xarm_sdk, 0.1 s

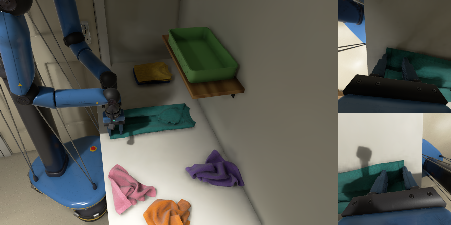R 321 -164 817, 0 0 -100, -97 -23 0, 43. L 292 -44 817, 0 0 -100, 98 22 0, 42. Base. Camera 493 -983 1759, 7 71 -70, 100 -3 7
right.set_servo_cartesian([320.7, -164.4, 817.4, -179.9, -0.2, -76.7])
right.set_gripper_position(385)
left.set_servo_cartesian([292.1, -43.6, 816.7, 179.7, -0.1, 102.6])
left.set_gripper_position(382)
base.move(0.0, 0.0, 0.0)

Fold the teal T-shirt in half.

right.set_servo_cartesian([324.8, -163.3, 814.1, -179.9, -0.1, -76.7])
right.set_gripper_position(331)
left.set_servo_cartesian([296.1, -42.5, 814.5, 179.7, -0.2, 102.6])
left.set_gripper_position(336)
base.move(0.0, 0.1, 0.0)
